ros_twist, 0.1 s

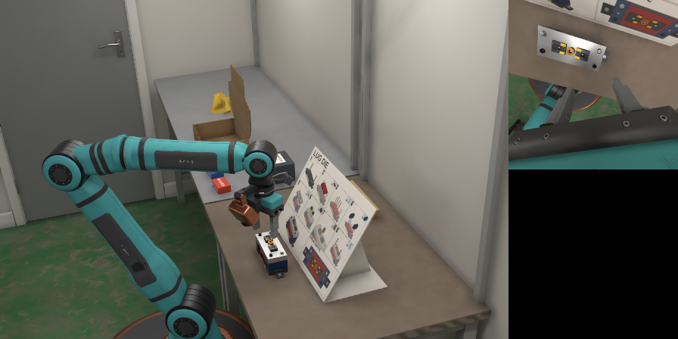R 309 -33 155, 0 0 -100, 72 -70 0, 60. Base. Camera 360 -1512 1108, -4 89 -46, 100 1 -6

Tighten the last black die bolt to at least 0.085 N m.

twist: {linear: {x: -0.016, y: -0.005, z: 0.026}, angular: {x: 0.00, y: 0.00, z: 0.00}}
gripper: {position: 0.060}
cmd_vel: {linear: {x: 0.000, y: 0.000}, angular: {z: 0.00}}
